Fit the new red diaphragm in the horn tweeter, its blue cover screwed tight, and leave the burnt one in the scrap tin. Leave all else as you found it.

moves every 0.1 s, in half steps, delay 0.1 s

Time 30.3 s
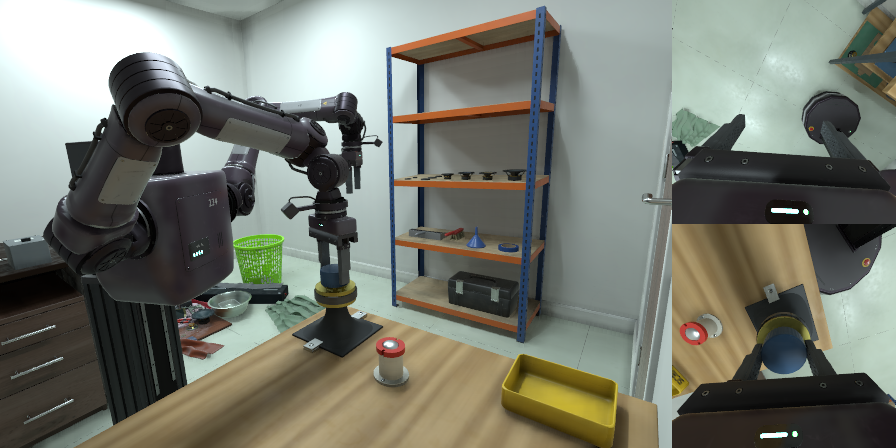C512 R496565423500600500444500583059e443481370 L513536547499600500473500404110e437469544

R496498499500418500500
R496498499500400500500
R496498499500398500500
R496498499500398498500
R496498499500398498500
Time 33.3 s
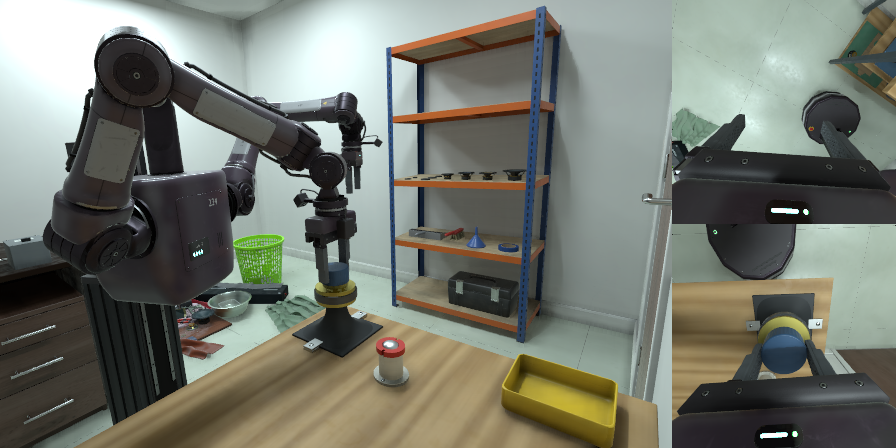C512 R496564422499600500560500580059e431467383 L513536547499600500473500404110e437469544

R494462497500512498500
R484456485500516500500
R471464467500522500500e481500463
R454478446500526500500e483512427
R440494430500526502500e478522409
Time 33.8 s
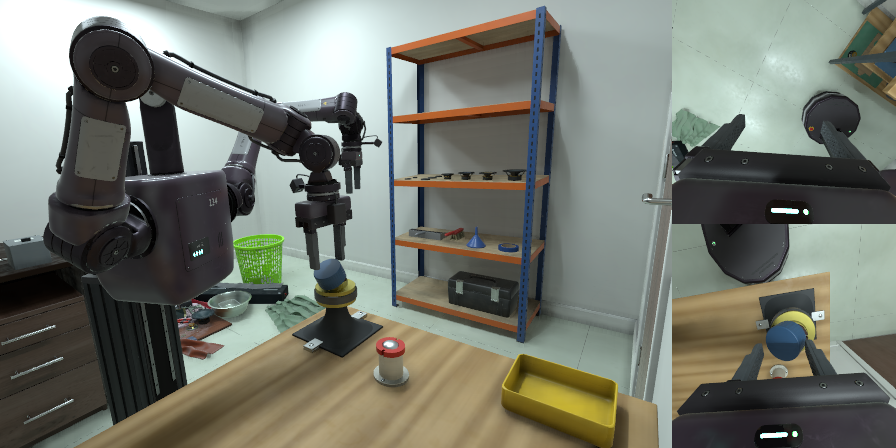C512 R491555416501600500573499568049e425466373 L513536548499600500474499404110e437469544

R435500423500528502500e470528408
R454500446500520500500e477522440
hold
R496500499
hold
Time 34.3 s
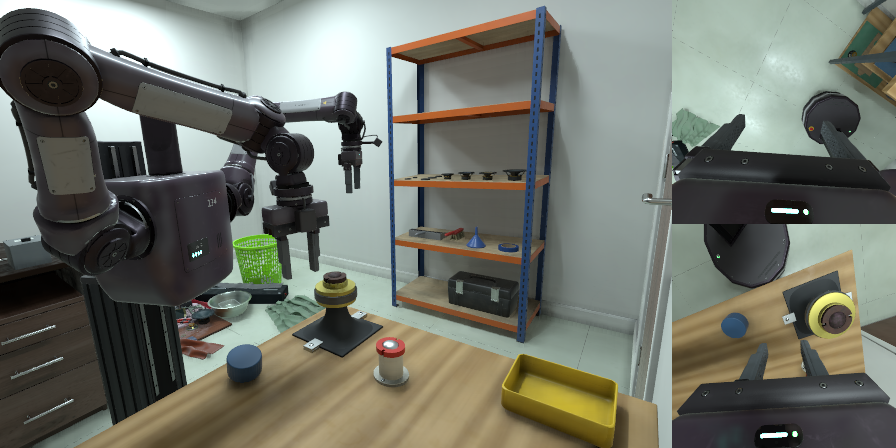C512 R482555405501600500582499557047e419471359 L513536547499600500474500404110e437469544

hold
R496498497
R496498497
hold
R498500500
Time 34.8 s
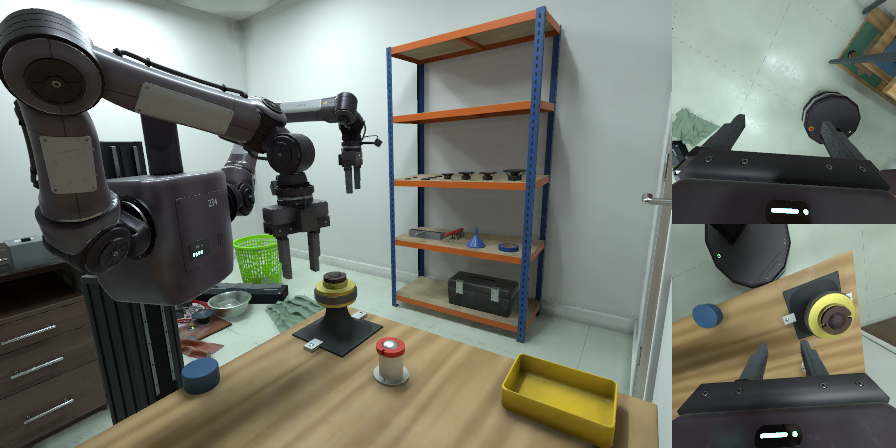C512 R482555405500600500582500557047e419470360 L513536547499600500473500404110e437469544

R500500502500504500520
R505500507500520500500
R514500516500542500500
R522502528500564500500
R529502535500582500500
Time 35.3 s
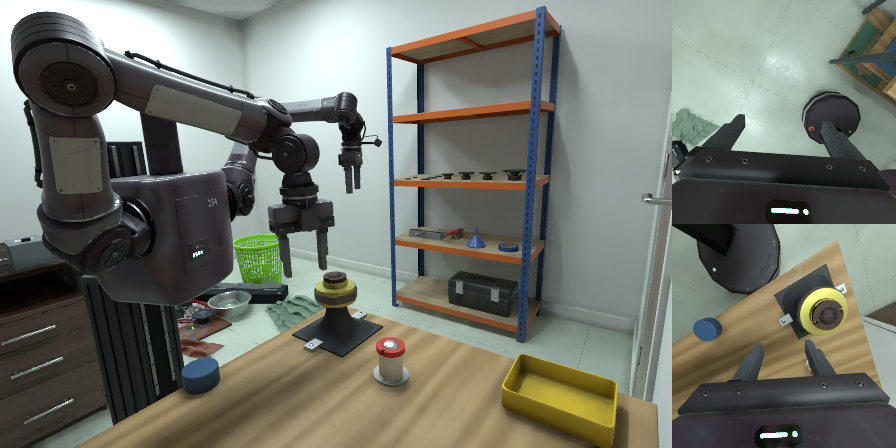C512 R485556409500600500595500530067e425472362 L513536547499600500473500404110e437469544

R532502539500592500500
R532502541502594498500
R530502539502588498500
R525500532500578500500e531504537
R519500523500558500500e515494537
